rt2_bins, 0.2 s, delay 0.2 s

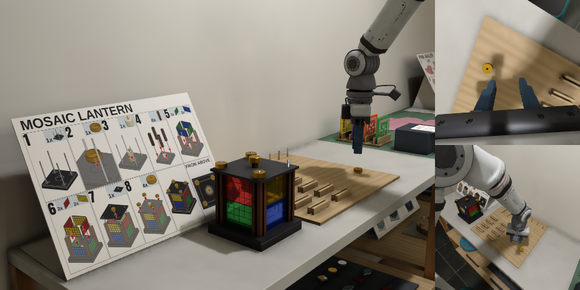R 515 -138 94, 0 0 -100, -39 92 0, 38. Camera 119 1107 423, 55 -80 -24, -83 -56 -2

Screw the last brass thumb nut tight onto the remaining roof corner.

0 129 121 119 128 128 138 166
